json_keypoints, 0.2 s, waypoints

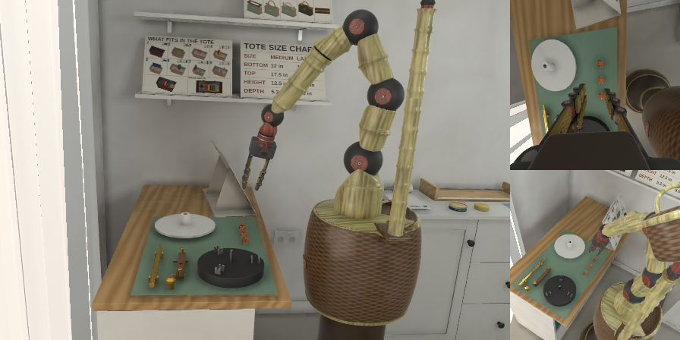R 384 -204 232, 21 -15 -97, -98 -2 -21, 37. Camera 538 1411 714, -10 -96 -26, -99 9 5
{"arm": {"points": [358.5, -186.9, 348.3, 411.8, -203.8, 238.3, 356.1, -205.1, 226.4]}}

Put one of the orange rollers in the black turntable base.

{"arm": {"points": [358.6, -186.9, 342.0, 411.9, -203.8, 232.0, 356.2, -205.1, 220.0]}}
